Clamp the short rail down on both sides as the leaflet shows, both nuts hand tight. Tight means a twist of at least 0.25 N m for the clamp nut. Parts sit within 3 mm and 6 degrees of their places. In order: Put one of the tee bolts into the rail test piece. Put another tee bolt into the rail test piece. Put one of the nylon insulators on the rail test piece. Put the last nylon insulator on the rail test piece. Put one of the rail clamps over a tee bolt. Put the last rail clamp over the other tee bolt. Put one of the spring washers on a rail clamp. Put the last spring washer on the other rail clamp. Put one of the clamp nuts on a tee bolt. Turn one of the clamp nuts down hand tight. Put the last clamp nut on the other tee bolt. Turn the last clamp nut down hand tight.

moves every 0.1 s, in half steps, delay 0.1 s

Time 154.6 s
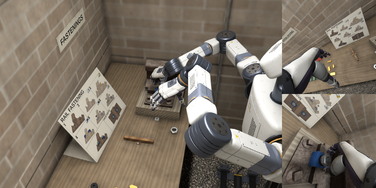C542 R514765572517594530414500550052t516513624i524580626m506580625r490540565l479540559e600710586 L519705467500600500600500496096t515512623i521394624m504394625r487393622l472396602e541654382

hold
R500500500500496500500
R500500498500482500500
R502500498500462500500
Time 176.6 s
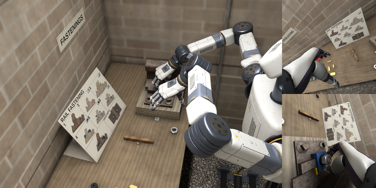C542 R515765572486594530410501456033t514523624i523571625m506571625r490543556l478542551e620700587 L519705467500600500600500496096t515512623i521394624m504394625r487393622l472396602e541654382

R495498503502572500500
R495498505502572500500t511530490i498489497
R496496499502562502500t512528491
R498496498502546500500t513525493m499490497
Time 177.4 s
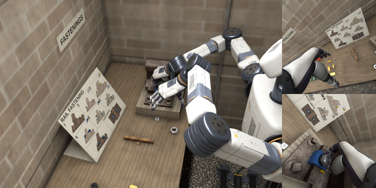C542 R514765573509594533404499527030t507525623i525572625m506567624r490543556l478542551e608707587 L519705468500600500600500496096t515512623i521394624m504394625r487393622l472396602e541654382

Rt514516495i498489497
R496496483500500500500t513515496
Rt513517495i499488497
R496496483t514519494i499488497m500495498
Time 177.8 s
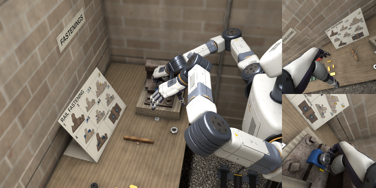C542 R515765574510594533405500530028t511526623i523571625m506567624r490543556l478542551e608708587 L519705468500600500600500496096t515512623i521394624m504394625r487393622l472396602e541654382

Rt510514497i499491498m500496499
Rt503504500i499497500m500499500
Rt500498500i500501500m500501500
Rt501497500i500503500m500503500
Rt502494500i500505500m500505500
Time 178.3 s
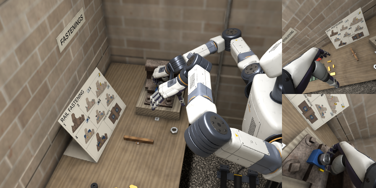C542 R515765574510594533405499530031t509524624i522572625m506568624r490543556l478542551e607708587 L519705468500600500600500496096t515512623i521394624m504394625r487393622l472396602e541654382

Rt505490500i501510500m500512500r500499502l500499501
Rt507490501i501510500m500511501r500498506l501498505
Rt506494501i501503500m500506501r500499505l500499504
Rt502499500r500499503l500499503
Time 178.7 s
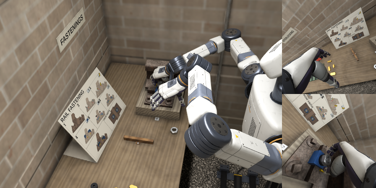C542 R514765572510594533405500530052t513513624i523582625m506579625r490541558l478540553e607708587 L519705467500600500600500496096t515512623i521394624m504394625r487393622l472396602e541654382

Rt500502500i500497500r500498503l501498503
R500500500r500498503
Rr500499503l501499502
hold
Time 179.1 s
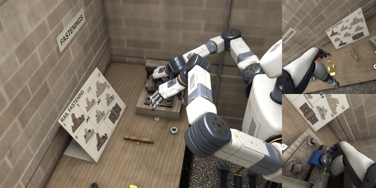C542 R514765572510594533405500530052t515513624i524580625m506581625r490539564l479538557e607708587 L519705467500600500600500496096t515512623i521394624m504394625r487393622l472396602e541654382

Rr500501501l500501501
Rr500501501
Rt500499500i500501500m500501500r500501501l500501501
R501490496498498500500
R503474490496496501500
R510468475492488503500
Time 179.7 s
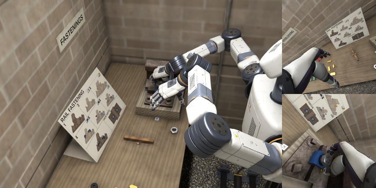C542 R514763571510594532404500529053t515513624i524581625m506581625r490540566l479539559e607708587 L519705467500600500600500496096t515512623i521394624m504394625r487393622l472396602e541654382

R516472456483476504500
R524488431473464502500
R531504411465454503500
R532526401462446501500
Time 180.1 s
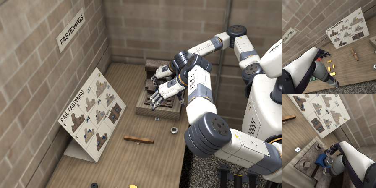C542 R518759560502598520400500510054t515512624i524581625m506581625r490540566l479539559e613704587 L519705467500600500600500496096t515512623i521394624m504394625r487393622l472396602e541654382

R532542399460446496500
R530556401461448492500
R525568405463450491500
R523574410465452489500
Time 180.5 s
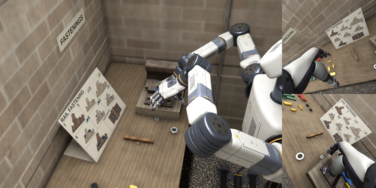C542 R524768538502600493404500472054t515512624i524581625m506581625r490540566l479539559e617701587 L519705467500600500600500496096t515512623i521394624m504394625r487393622l472396602e541654382

R522576418470456486500
R517566434476464487500e450538497
R513552447481474489500
R507534465489482494500
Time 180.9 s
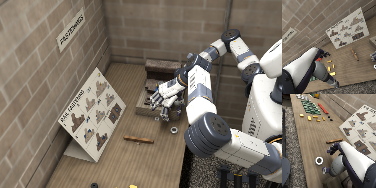C542 R528781523514596477415500448054t515512624i524581625m506581625r490540566l479539559e608709587 L519705467500600500600500496096t515512623i521394624m504394625r487393622l472396602e541654382

R507526477493488495500
R504516486496492497500
R503510492498496498500
hold
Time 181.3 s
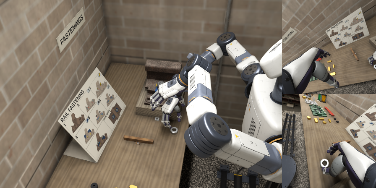C542 R529787517520594473421500439054t515512624i524581625m506581625r490540566l479539559e603713586 L519705467500600500600500496096t515512623i521394624m504394625r487393622l472396602e541654382

hold
hold
R502520500
R502538500
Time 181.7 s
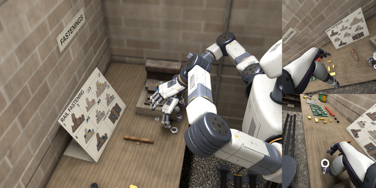C542 R529788517521594473421500439054t515512624i524581625m506581625r490540566l479539559e603713586 L519705467500600500600500496096t515512623i521394624m504394625r487393622l472396602e541654382

R502550500
R500546500t500506500i500494500m500494500
R500538500t500512500i500488500m500488500
R500526500t500512500i500488500m500488500
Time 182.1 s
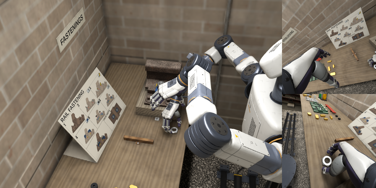C542 R530797517521594473421500439047t515515624i524578626m506578625r490540566l479539559e601717585 L519705467500600500600500496096t515512623i521394624m504394625r487393622l472396602e541654382

R500514500t500502500i500498500m500499500
Rt501511497i499497498m500497498r500500499l500500499
Rt502524493i499491497m500491496r500500497l501500497
Rt503531490i498485496m500486495
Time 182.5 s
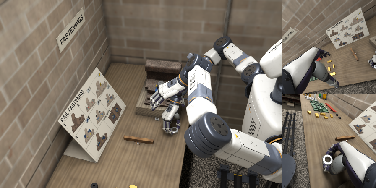C542 R530800517521594473421500439035t515522624i523572625m506572625r490540565l479539559e600718585 L519705467500600500600500496096t515512623i521394624m504394625r487393622l472396602e541654382

Rt502529490r500500497l501501497
Rt502531490i498482496m499483495r500500497
Rr500500497l500500498
Rt503531489r500500497l500500498
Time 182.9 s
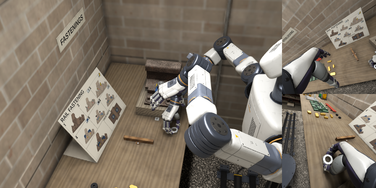C542 R530800517521594473421500439033t515523624i523571625m506571625r490540561l479540555e600718585 L519705467500600500600500496096t515512623i521394624m504394625r487393622l472396602e541654382

hold
R500500500t503530490i499484496m499485495r500501497l500501498
Re492488501
Rt503529491i499485496m500486495l500501498e490484501
Rt503528491r499501499l500501499e486480500
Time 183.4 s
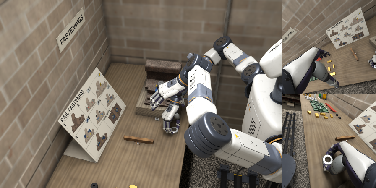C542 R530800517521594473421500439033t515523624i523571625m506571625r491541557l479540552e599718585 L519705467500600500600500496096t515512623i521394624m504394625r487393622l472396602e541654382

Ri499486496e486480500
Rt502527491m499487495r499501499e488480500
Re486484498
Re484482498
